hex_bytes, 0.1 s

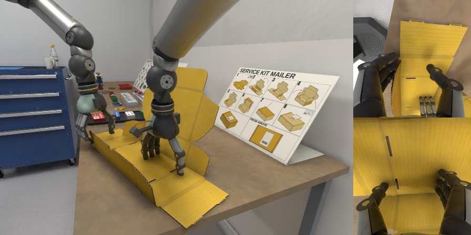R -26 290 492, 4 100 5, -70 -1 72, 106, tips 0 -63 145, 23 62 146, 0 61 147, -23 61 147. L -263 270 629, 14 99 1, 73 -11 67, 64, tips 0 41 145, 23 -40 147, 0 -40 147, -23 -41 147. Base. Camera 310, 1 31 95, 100 -3 0

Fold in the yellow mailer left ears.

80080080080080080046C8008008008007F17FA8008008008008008007A088F80C83D7C28147E0800800800800800800800800800800800800800800800
